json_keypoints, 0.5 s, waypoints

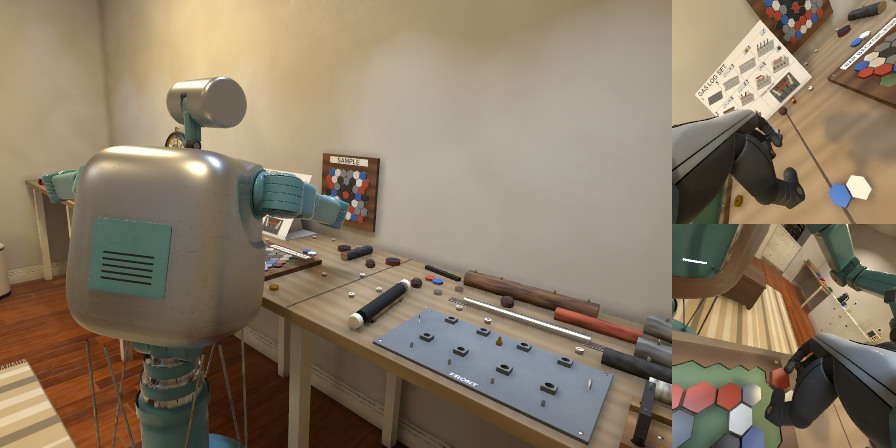R 425 63 66, -1 4 -100, -38 92 4, 16, tips 17 25 107, 17 67 108, 6 45 62. L 543 281 115, 4 -2 -100, -88 48 -5, 23, tips 16 -20 106, 16 -73 107, 7 -43 74. Base. Camera -766 -557 446, 95 20 -22, 22 -98 5
{"right": {"points": [426.4, 58.4, 186.1, 431.5, 46.7, 65.5, 417.8, 79.8, 67.0], "thumb": [17.0, 25.0, 107.0], "index": [17.2, 67.1, 107.9], "middle": [6.2, 44.7, 62.5]}, "left": {"points": [537.9, 283.6, 234.7, 524.0, 291.5, 113.8, 561.7, 271.0, 115.8], "thumb": [16.4, -20.4, 106.3], "index": [16.5, -73.4, 107.4], "middle": [6.6, -43.2, 73.7]}, "base": [0.0, 0.0, 0.000]}

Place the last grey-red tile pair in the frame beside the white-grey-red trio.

{"right": {"points": [404.9, 72.2, 150.5, 408.0, 67.6, 30.2, 396.9, 85.3, 31.1], "thumb": [18.0, 35.8, 103.3], "index": [18.8, 56.3, 103.4], "middle": [6.2, 44.7, 62.4]}, "left": {"points": [538.2, 283.3, 234.4, 524.1, 291.3, 113.6, 562.1, 270.8, 115.5], "thumb": [16.5, -20.2, 106.3], "index": [16.6, -73.1, 108.2], "middle": [6.6, -43.7, 73.3]}, "base": [0.1, -0.1, 0.000]}
